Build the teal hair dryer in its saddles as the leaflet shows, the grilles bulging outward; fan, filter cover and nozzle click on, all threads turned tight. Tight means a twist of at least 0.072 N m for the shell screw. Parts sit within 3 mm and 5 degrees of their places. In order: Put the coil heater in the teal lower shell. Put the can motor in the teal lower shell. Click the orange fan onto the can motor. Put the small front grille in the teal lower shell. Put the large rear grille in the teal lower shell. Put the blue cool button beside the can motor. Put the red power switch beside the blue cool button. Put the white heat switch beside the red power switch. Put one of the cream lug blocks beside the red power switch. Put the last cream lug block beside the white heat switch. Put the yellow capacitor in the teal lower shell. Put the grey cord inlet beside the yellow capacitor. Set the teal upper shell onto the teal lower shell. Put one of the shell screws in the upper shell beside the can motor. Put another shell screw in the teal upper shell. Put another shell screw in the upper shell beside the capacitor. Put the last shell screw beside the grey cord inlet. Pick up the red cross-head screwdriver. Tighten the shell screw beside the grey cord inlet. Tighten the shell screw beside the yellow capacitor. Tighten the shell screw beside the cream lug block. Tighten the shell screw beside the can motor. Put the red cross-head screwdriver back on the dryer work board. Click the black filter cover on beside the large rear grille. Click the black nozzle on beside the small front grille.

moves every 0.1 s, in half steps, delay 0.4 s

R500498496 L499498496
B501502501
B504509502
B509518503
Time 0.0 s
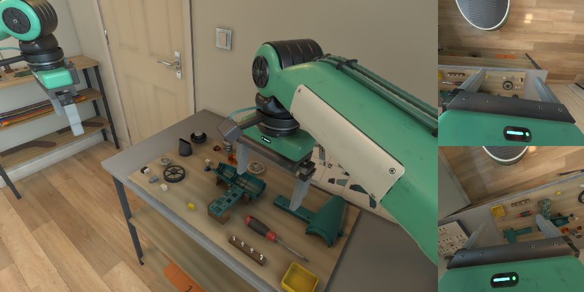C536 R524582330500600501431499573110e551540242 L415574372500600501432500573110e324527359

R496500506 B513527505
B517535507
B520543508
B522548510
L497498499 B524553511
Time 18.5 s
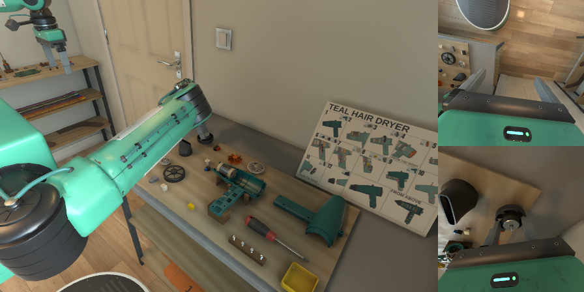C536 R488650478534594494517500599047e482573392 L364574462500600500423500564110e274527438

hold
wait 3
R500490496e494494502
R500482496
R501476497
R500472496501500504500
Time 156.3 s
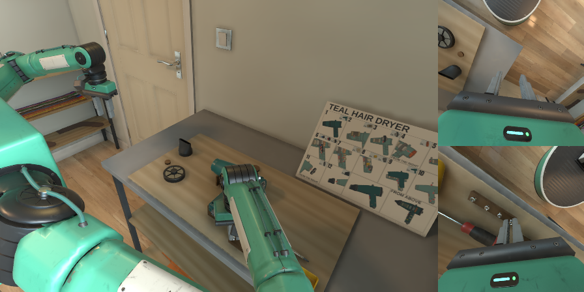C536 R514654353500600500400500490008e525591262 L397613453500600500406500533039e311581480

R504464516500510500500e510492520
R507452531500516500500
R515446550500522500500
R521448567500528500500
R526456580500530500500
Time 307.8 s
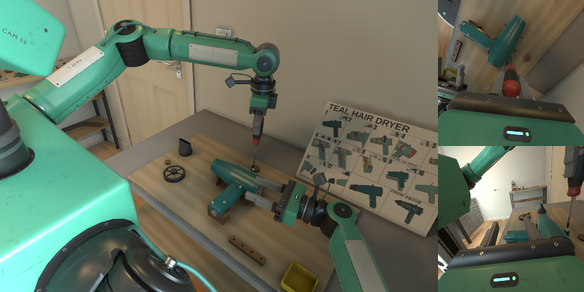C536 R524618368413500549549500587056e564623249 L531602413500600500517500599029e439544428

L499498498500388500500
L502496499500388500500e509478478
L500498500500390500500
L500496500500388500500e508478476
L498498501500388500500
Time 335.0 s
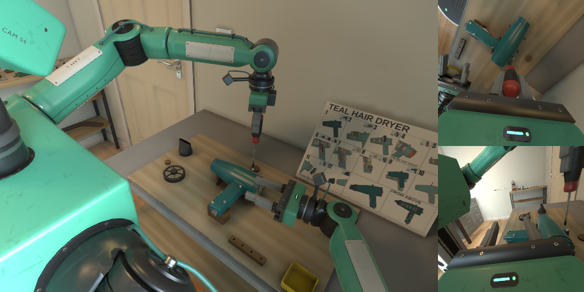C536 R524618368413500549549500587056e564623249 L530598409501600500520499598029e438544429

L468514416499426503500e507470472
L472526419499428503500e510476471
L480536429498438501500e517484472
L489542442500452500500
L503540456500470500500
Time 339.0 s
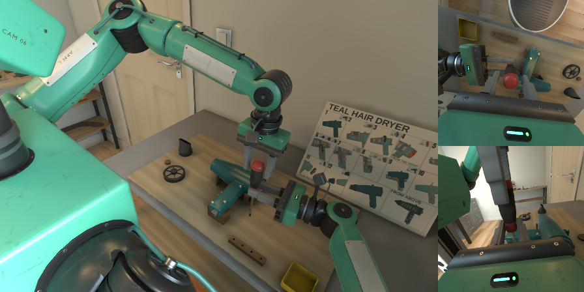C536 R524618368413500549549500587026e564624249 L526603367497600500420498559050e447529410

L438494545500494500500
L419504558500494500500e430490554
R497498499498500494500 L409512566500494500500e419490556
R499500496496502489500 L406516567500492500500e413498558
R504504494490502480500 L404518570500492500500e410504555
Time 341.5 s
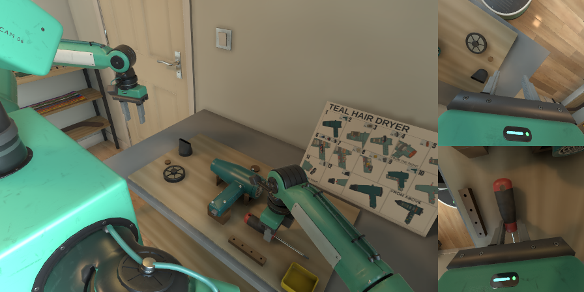C536 R540657357495600503563500578026e574607268 L426613443501600500406501533050e333554440

hold
hold
L503498497
hold
hold
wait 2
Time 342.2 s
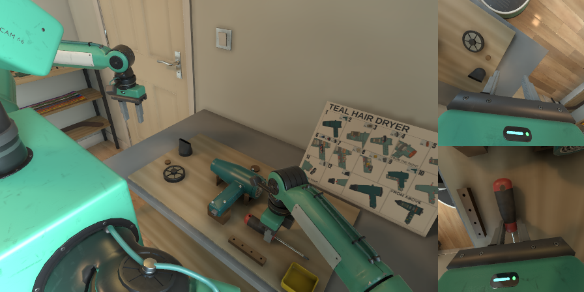C536 R541657357495600504562500578026e574607268 L425613444501600500406500533050e332554439

R499502498
R499506498
R500508500
R500508500500502500500
R499508498
R499498498
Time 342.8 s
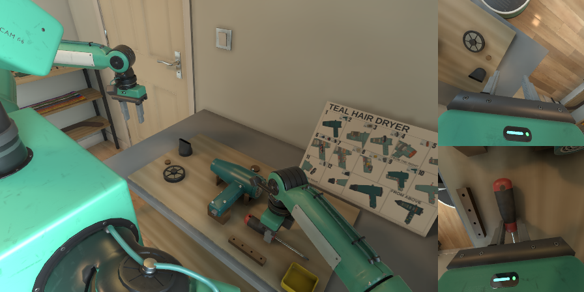C536 R541658357495600504562500578026e574607268 L426613444501600500406500533050e333554440

hold
hold
hold
hold
hold
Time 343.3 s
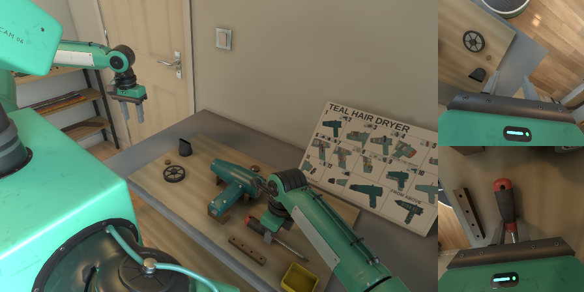C536 R541659357495600504563500578026e574608268 L426613444501600500406500533050e333554440

R499498498500500500519 L486498503
R499496498 L471498507
R499486498 L450498515
R497478499 L429498522
R497476499 L412498527
R498476501500498500500 L402498530
R491466505499494498500 L408500528499500503500
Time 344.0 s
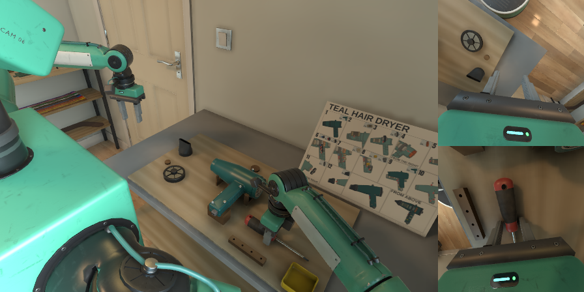C536 R541659357495600503563500578045e574608268 L423613445501600500406500533050e330556438

R480454514499490498500 L424500524
R466446528499482498500 L445498518
R451442540499472498500 L464498511
R437448554499464496500 L482498504
R426460560498458494500e489488619
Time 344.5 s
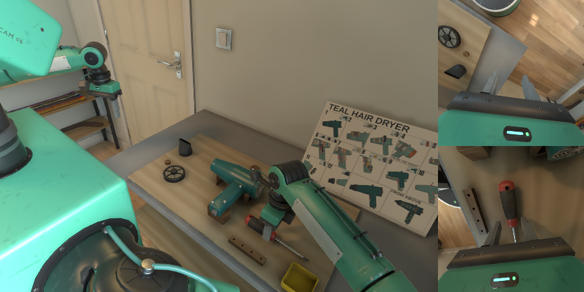C536 R539651358496600503561500580045e575605272 L398613453501600500406501533050e309576426

R421470564498456494500e485470621
R418476565498454494500e477460622
R416482566500454496500e471452616
R416488566500454496500e462456610
R418492565500452496500e454472605
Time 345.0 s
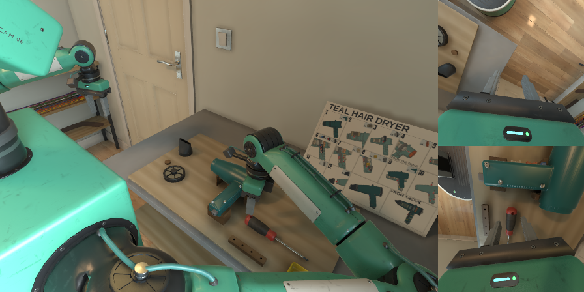C536 R525638370498600501536500593045e574603293 L391613456500600500406500533050e306579423

R416496566502452495500e444484602
R416500568502454495500
R416502568502454495500
R416508566505452496500
R418514565505452496500
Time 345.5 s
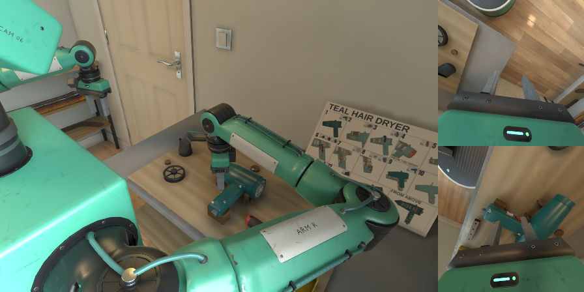C536 R502634390504600500492501600045e565592325 L391613456500600500406500533050e306579423

R419522564505454496500
R423532561505456496500e430504558
R434538552505462496500
R450536542506470498500
R467530525504480500500
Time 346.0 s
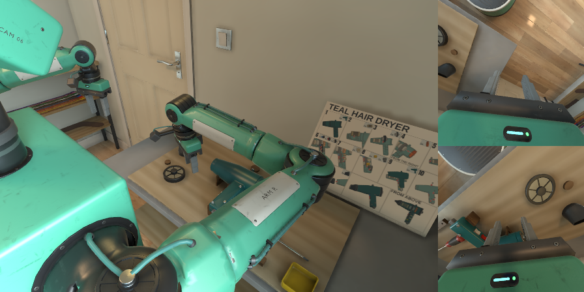C536 R478636409508600504448500586045e546591350 L391613456500600500406500533050e307579423

R482524513502490499500
R491512505
hold
R501498497501500502500
hold
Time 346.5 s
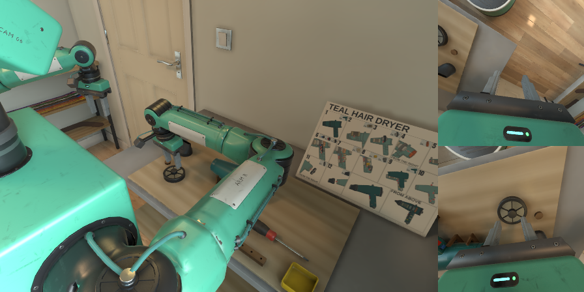C536 R462646423509599510424500565045e531593361 L391613456500600500406500533050e307579423

R501498497502500499492
R501500497505500496500
R501502497510500492500
R503506497518500487500
R505508496525500482500
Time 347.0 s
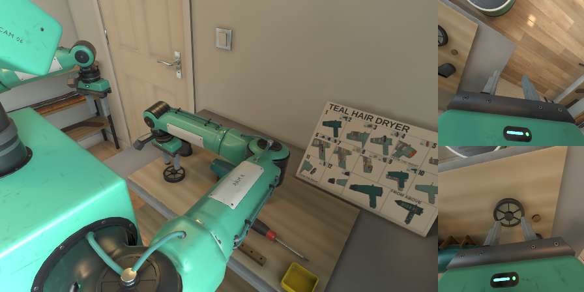C536 R461648424508599511422500563045e530594362 L391613456500600500406500533050e307579423

R505512496526500479500
R503514497525500480500e488486509
R504514499518500485500
R501514497510500492500
R500512496
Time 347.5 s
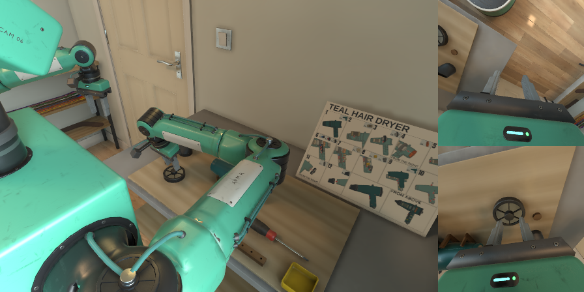C536 R462650424518595524422499563037e530593362 L391613456500600500406500533050e307579423

R501508497502500499500
hold
hold
hold
hold
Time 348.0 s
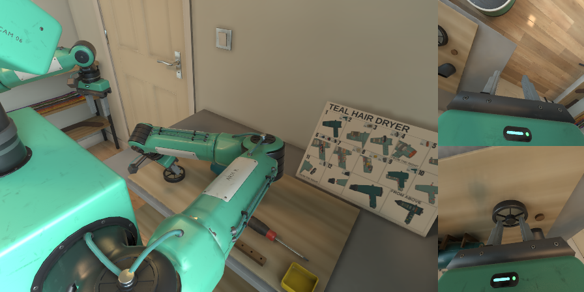C536 R462654424529589536422500563037e528592363 L391613456500600500406500533050e307579423

hold
R503498497
hold
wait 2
R499496498500500500476
hold
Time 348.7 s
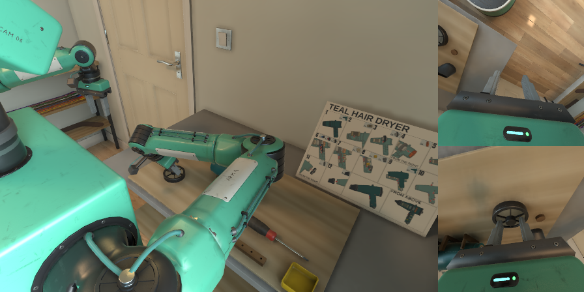C536 R462654424529588537423499563037e528592363 L391613456500600500406500533050e307579423

hold
hold
hold
hold
R500490496 L501498497500500500488
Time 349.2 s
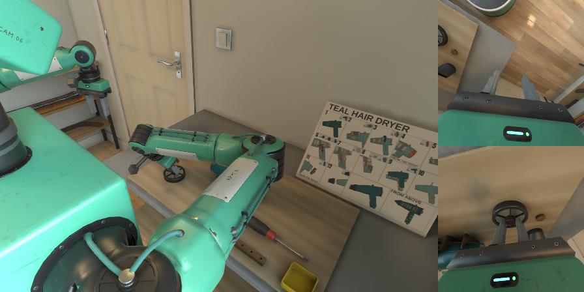C536 R462654424529588537423499563022e528592363 L391613456500600500406500533050e307579423

R500482496
R501478497
R501476497
R501458497498502501500
R505438496497504503500
R511418496494508507500e509462496
R517404494490514508500e511452496 L502498495
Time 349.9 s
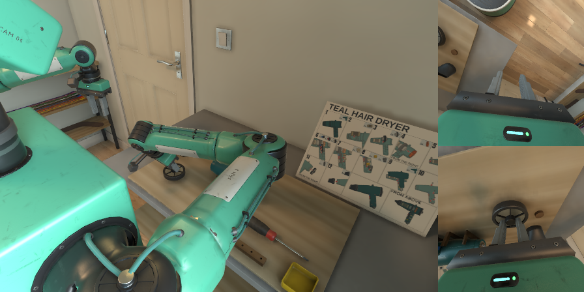C536 R463651423529588537422499563022e529591363 L391613456500600500406500533038e307579423

R526400490486520514500e516458492 L512500493502496499500e503500503
R537404486484524519500e526464484 L526504490500490500500e516484515
R555412482481530522500e538446471 L551510483500482500500e531458527
R568422477478534527500e547436459 L573518477500476500500e544448539
R577434471480536531500e558452449 L590522473500470500500e566446550
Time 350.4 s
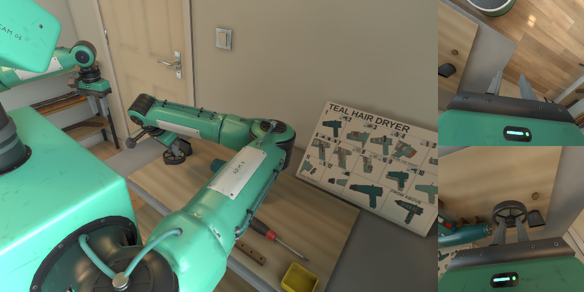C536 R465630423527592529428499569022e531582362 L392613455500600500405500533038e307578423

R584444467481538535500e564486442 L602528470500464500500
R589458464482540537500e568516436 L608528468500464500500
R592472461484540538500e570534429 L608526468500464500500
R594482460489540540500e569538421 L608528468501462497500
R593490459492540541500 L608528468501462497500
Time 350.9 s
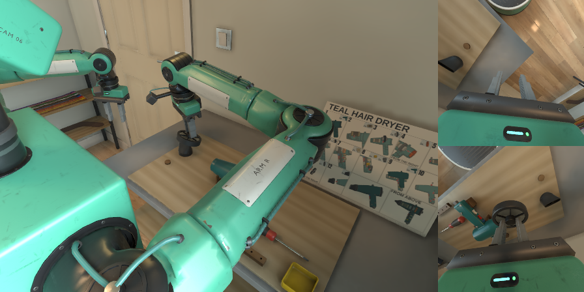C536 R485607416503600503457498590022e547568349 L413619450500600500400500507038e322564435

R591498457494540541500 L606526469499462498500
R591506457498540539500 L608526470500464500500
R589518458502540540500 L608528470502464499500e629482524
R586526457505540541500e537572388 L608528468501462497500e627486514
R580538457507540542500 L606528469501462497500e624496507
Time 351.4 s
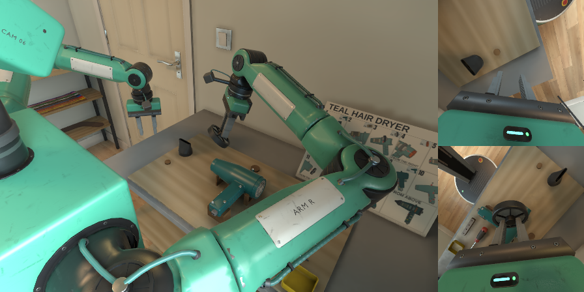C536 R508602406468595499491498600022e563576330 L440627443500600500403499475038e346554446

R575550461510538539500 L607528471499464498500e624504500
R566560467513536534500 L605528471499464498500
R555572471514534531500 L596530472502466499500
R542584476514530527500 L581532476502472499500
R529592481513526523500 L563534481499478498500
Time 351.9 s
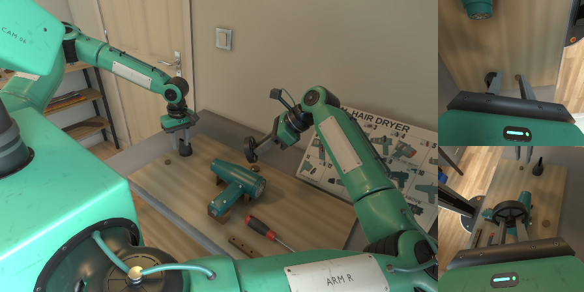C536 R532610395437575521530499595022e575594299 L470635434499600500418500442038e381549451

R515592488511520517500 L538534488499486498500e550522492
R505588496509516512500 L519530495e532516494
R494572502505510507500 L507522497501498497500
R489554504501504504500 L501514497
R489530504501502502500
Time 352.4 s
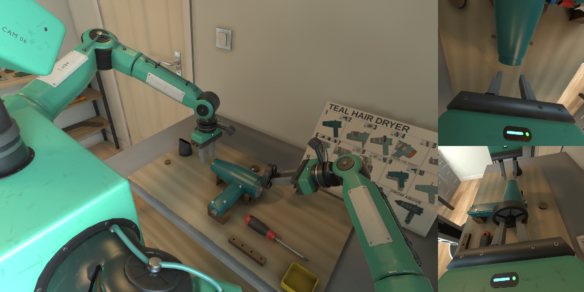C536 R546633389430552549556499583022e573611271 L493644428499600500437499423038e408554448

R491512505
R493502503
R496500500
hold
hold
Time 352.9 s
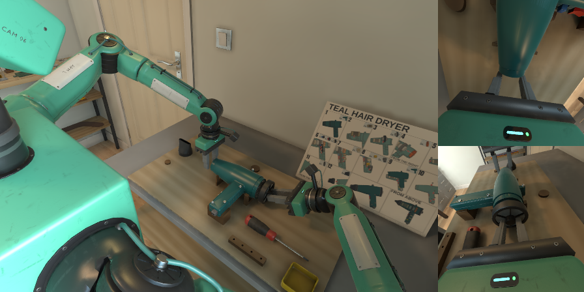C536 R545648389430546555562500578022e569620267 L495649427500600500438500422038e413556448

hold
hold
R496498501 L496500501
R494498502
hold
L496498500
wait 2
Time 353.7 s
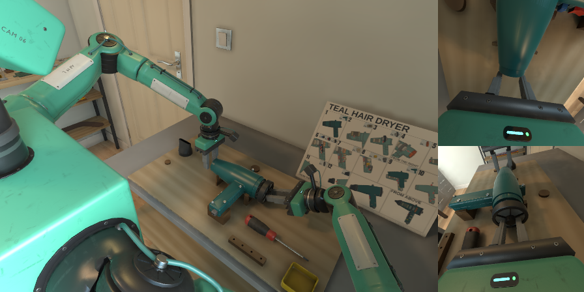C536 R545649390430546555562500578022e569620267 L495649427500600500438500422038e412556448

R496494500 L501498497
R495494498499500498500 L507500495
R494494500499502498500 L509500495
R494494500499502498500 L507500495
R494494500
R494496502
hold
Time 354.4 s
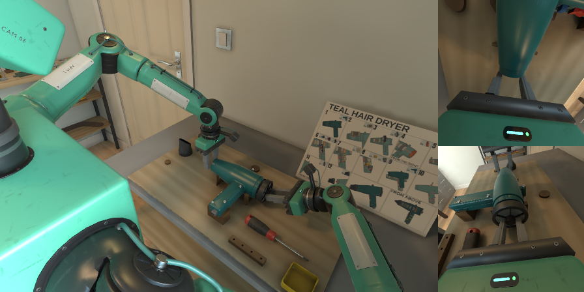C536 R544648390431547555562499578022e569620267 L496649427500600500438500422038e413556448

hold
hold
R496496501
R491498504
R489498506
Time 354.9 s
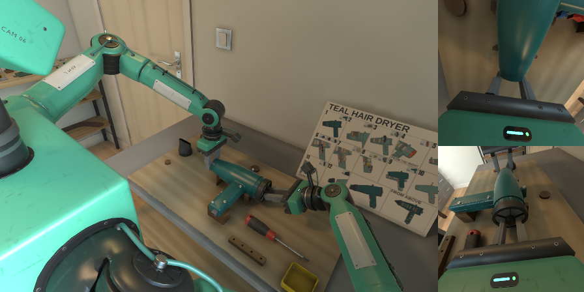C536 R543648390432547555563499578022e570620267 L497649427500600500438500422038e414557447

R489498506
R489498506
R488498507
R489496506
hold
hold
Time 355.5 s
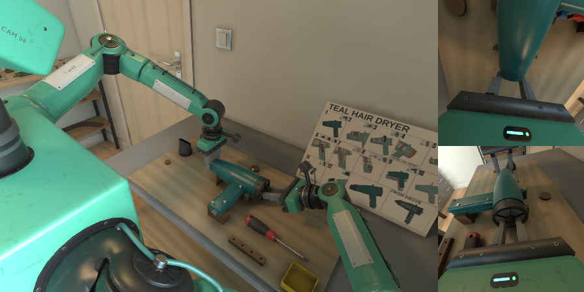C536 R541648392432547555563499578022e569620269 L497649427500600500438500422038e414557447

hold
R493498503 L499498498
R489498506 L501498497
R486498507 L502498495
R481498511 L506498493
R478498515500500500500 L507498491
R476496515 L509498490497500499500
